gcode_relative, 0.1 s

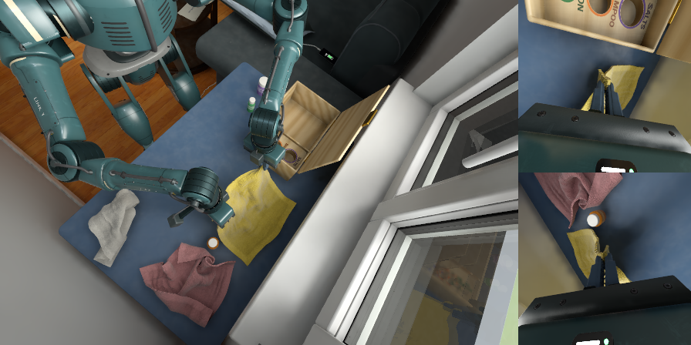R 614 -132 900, 22 5 -97, -97 -12 -22, 4. L 576 73 892, 20 5 -98, 96 21 21, 4. Base. Camera 693 -198 1576, -15 33 -93, 64 75 17

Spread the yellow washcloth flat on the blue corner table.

T1 G91 G1 X-1.9 Y-2.2 Z14.1 A0.1 B-1.2 C0.5 S0.0
T2 G91 G1 X-3.8 Y0.0 Z14.1 A0.1 B-1.6 C0.0 S0.0
